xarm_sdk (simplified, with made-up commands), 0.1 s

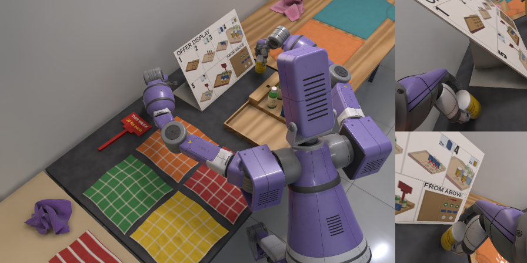R 748 -134 107, 0 0 -100, 100 -2 0, 43, tips 16 15 125, 24 73 126, 7 73 125, -10 42 56. L 712 352 68, 0 0 -100, -94 33 0, 43, tips 15 -15 125, 24 -74 126, 7 -74 125, -10 -42 56. Base. Camera -501 544 1256, 62 -17 -77, -31 -95 -3
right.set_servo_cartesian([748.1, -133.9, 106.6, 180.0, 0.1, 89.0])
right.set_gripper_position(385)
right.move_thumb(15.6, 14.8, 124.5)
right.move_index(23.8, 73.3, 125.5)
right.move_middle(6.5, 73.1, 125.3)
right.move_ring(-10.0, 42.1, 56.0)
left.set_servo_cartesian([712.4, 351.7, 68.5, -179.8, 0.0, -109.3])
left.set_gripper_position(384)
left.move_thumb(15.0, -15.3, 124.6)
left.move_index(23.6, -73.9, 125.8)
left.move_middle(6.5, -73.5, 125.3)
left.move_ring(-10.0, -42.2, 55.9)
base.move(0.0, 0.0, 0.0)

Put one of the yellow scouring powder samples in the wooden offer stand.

right.set_servo_cartesian([745.9, -135.7, 124.6, 180.0, 0.1, 88.9])
right.set_gripper_position(252)
right.move_thumb(16.3, 29.4, 122.6)
right.move_index(23.0, 66.7, 124.5)
right.move_middle(6.4, 65.4, 123.3)
right.move_ring(-10.0, 42.1, 55.9)
left.set_servo_cartesian([712.4, 351.6, 68.5, -179.8, 0.0, -109.3])
left.set_gripper_position(251)
left.move_thumb(15.9, -30.3, 122.6)
left.move_index(22.7, -66.6, 124.7)
left.move_middle(6.5, -66.0, 123.4)
left.move_ring(-10.0, -42.3, 55.8)
